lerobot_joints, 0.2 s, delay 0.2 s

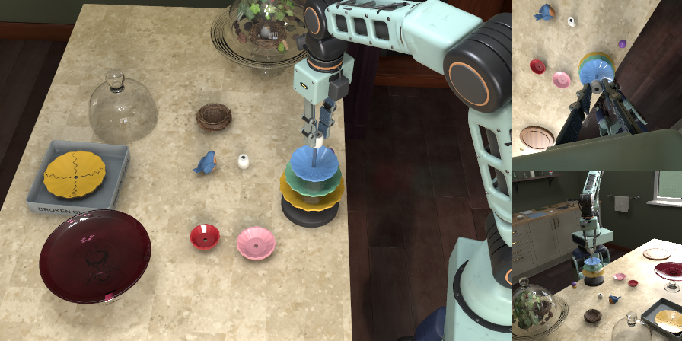R joints -8 19 -50 107 16 62 -12, 394 -241 235, 0 0 -100, -59 -81 0, 26. Torso joints 441. Base. Camera 304 624 1143, 16 -62 -77, -97 -24 0
{"j1.pos": -8.1, "j2.pos": 18.5, "j3.pos": -49.7, "j4.pos": 106.5, "j5.pos": 15.9, "j6.pos": 62.0, "j7.pos": -11.5, "grip.pos": 19, "t1.pos": 440.6, "forward.pos": 0.0, "left.pos": 0.0, "turn_left.pos": 0.0}

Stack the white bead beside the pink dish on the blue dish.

{"j1.pos": -5.3, "j2.pos": 22.5, "j3.pos": -47.0, "j4.pos": 110.2, "j5.pos": 19.8, "j6.pos": 55.5, "j7.pos": -14.7, "grip.pos": 14, "t1.pos": 440.5, "forward.pos": 0.0, "left.pos": 0.0, "turn_left.pos": 0.0}
